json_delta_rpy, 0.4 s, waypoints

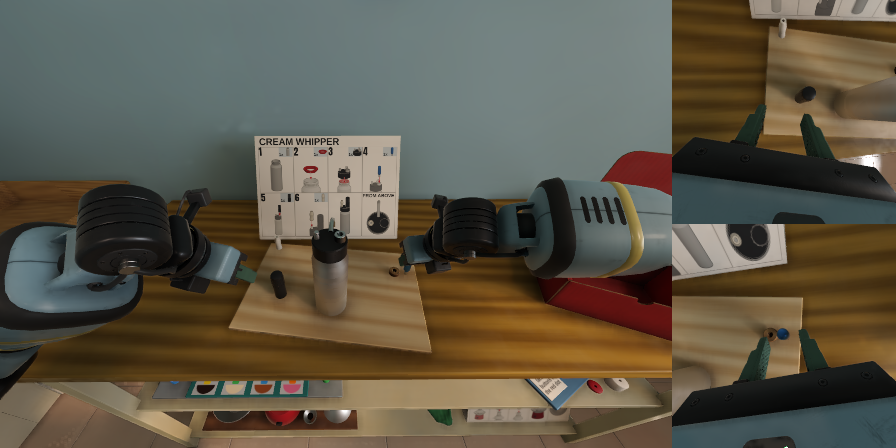R 560 -181 77, 50 7 -86, 14 -99 0, 41. L 473 185 136, 46 -13 -88, -26 -96 0, 49. Base. Head 0 38. Camera 200 0 463, 79 0 -61, 0 -100 0

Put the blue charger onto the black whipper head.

{"right": {"position": {"x": 15.2, "y": 3.0, "z": -29.6}, "grip": 0.36}, "left": {"position": {"x": 0.0, "y": -0.3, "z": 0.0}}, "base": {"forward": -0.1, "left": -0.3, "turn_left": 0.0}}
